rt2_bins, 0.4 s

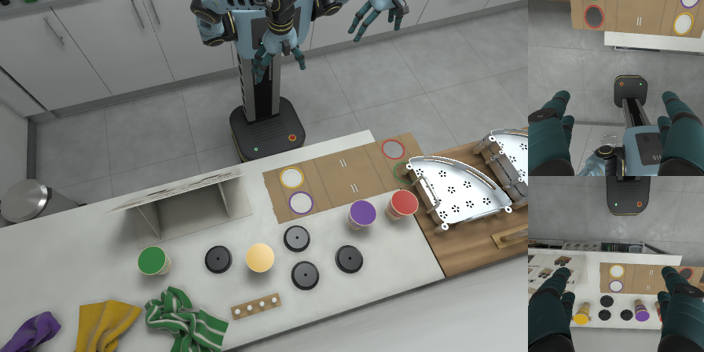R 465 -125 418, 0 0 -100, 0 100 0, 112, tips 19 -66 131, 19 66 131, -19 66 131, -19 -66 131. L 423 196 419, 0 0 -100, 0 -100 0, 112, tips 19 66 131, 19 -66 131, -19 -66 131, -19 66 131. Base. Camera 1055 -369 1087, -39 13 -91, 34 94 -2

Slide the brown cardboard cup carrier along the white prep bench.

0 128 129 128 128 128 128 0 128 128 128 128 128 128 128 128 128 128 128 128 128 128 128 128 128 128 0 128 128 128 128 128 128 128 128 128 128 128 128 204 181 109
